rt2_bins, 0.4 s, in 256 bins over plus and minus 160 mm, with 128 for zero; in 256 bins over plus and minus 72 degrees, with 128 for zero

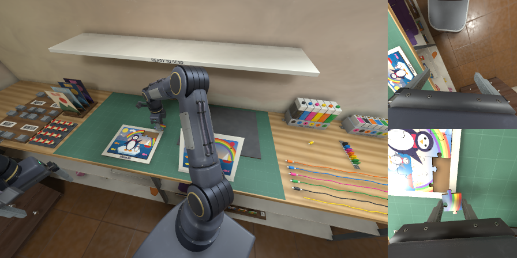R 510 -394 61, -1 0 -100, 57 -82 -1, 44. L 437 88 240, 0 0 -100, 0 100 0, 110. Base. Head -53 49. Camera 20 -63 675, 39 -53 -75, -80 -60 0

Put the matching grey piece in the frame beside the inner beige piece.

0 163 170 116 128 128 115 174 128 128 128 128 128 128 0 128 128 128 128 128
